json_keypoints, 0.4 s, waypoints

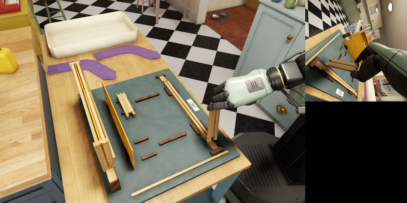R 550 151 177, 35 -41 -84, 91 35 21, 15, tips 19 34 148, 21 81 150, 8 54 76, -13 45 71. Base. Camera 775 577 658, -3 -68 -73, -100 4 1
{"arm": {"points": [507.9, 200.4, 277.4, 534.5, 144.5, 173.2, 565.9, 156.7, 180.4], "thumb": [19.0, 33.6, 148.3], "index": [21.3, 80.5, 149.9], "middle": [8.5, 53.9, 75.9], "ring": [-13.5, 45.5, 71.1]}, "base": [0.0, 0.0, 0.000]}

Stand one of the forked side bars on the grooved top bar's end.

{"arm": {"points": [478.3, 231.6, 258.0, 520.5, 155.6, 174.6, 538.4, 163.1, 179.3], "thumb": [24.3, 71.6, 133.3], "index": [27.1, 42.5, 133.7], "middle": [8.5, 53.1, 76.5], "ring": [-13.5, 45.4, 71.1]}, "base": [-0.2, 0.0, 0.000]}
